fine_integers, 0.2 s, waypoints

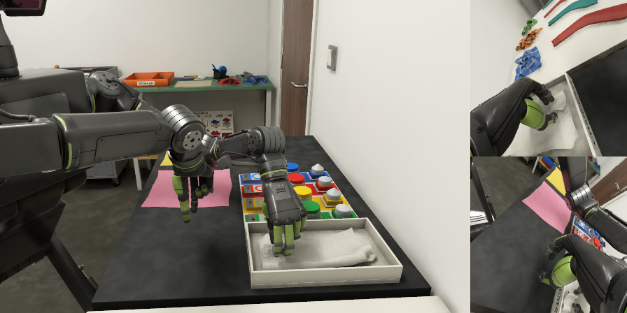R 401 111 115, 8 -13 -99, -48 86 -15, 32, tips 15 23 124, 24 70 125, 6 70 125, -10 41 66, -22 39 60. L 578 181 47, 2 2 -100, -70 71 0, 24, tips 15 -27 124, 23 -66 126, 6 -66 125, -10 -40 66, -22 -39 60. Base. Camera 804 -361 494, -48 79 -38, 86 51 -2
40133,11104,11468,-7834,29851,-2270,3237,1493,2301,12431,2413,7027,12486,633,7049,12518,-964,4052,6614,-2172,3872,6002,57801,18113,4735,-11857,28789,193,2375,1471,-2746,12420,2349,-6604,12567,615,-6639,12527,-965,-4011,6634,-2152,-3908,5995,0,0,0

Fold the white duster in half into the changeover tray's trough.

40144,11105,11459,-7836,29862,-2258,3266,1504,2322,12428,2417,7033,12484,631,7056,12514,-964,4052,6621,-2156,3874,6013,57796,18114,4297,-11858,28792,200,2379,1457,-2725,12422,2356,-6623,12491,613,-6659,12535,-981,-4007,6640,-2115,-3903,6004,-18,-15,-1
